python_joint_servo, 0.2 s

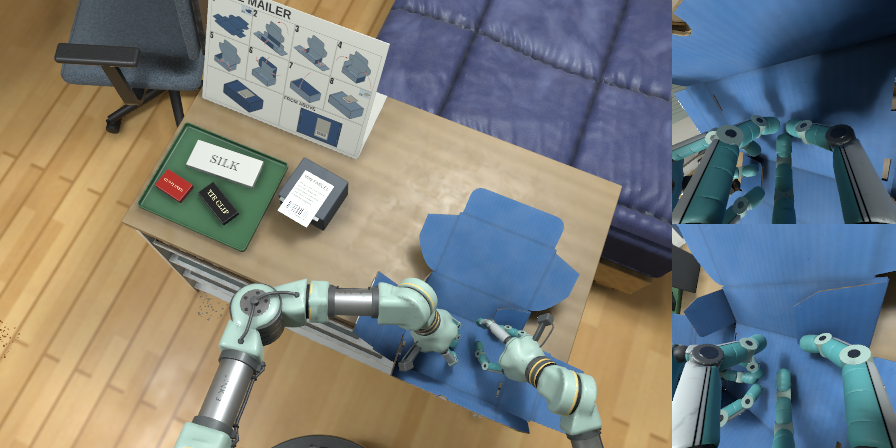R joints 51 40 -50 95 -123 72 -47, 586 -131 781, 34 61 -71, -27 -66 -70, 43, tips 0 -30 146, 25 14 146, -26 15 146. L joints 73 15 -82 83 108 -77 12, 525 -71 760, -1 -48 -88, -30 84 -45, 10, tips 0 11 145, 12 -7 146, -12 -7 146. Torso joints 248. Base. Camera 260 64 2052, 30 15 -94, 43 -90 0
right.servo_j([0.885, 0.703, -0.873, 1.661, -2.142, 1.257, -0.828])
right.gripper.move(0.043)
right.move_thumb(0.000, -0.030, 0.146)
right.move_index(0.025, 0.014, 0.146)
right.move_middle(-0.026, 0.015, 0.146)
left.servo_j([1.279, 0.269, -1.438, 1.444, 1.888, -1.342, 0.209])
left.gripper.move(0.010)
left.move_thumb(0.000, 0.011, 0.145)
left.move_index(0.012, -0.007, 0.146)
left.move_middle(-0.012, -0.007, 0.146)
torso.move(0.248)
base.move(0.000, 0.000, 0.000)

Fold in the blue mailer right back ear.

right.servo_j([0.908, 0.730, -0.867, 1.693, -2.138, 1.286, -0.806])
right.gripper.move(0.035)
right.move_thumb(0.000, -0.026, 0.146)
right.move_index(0.022, 0.012, 0.146)
right.move_middle(-0.022, 0.013, 0.146)
left.servo_j([1.264, 0.267, -1.443, 1.433, 1.881, -1.339, 0.199])
left.gripper.move(0.026)
left.move_thumb(0.000, 0.035, 0.153)
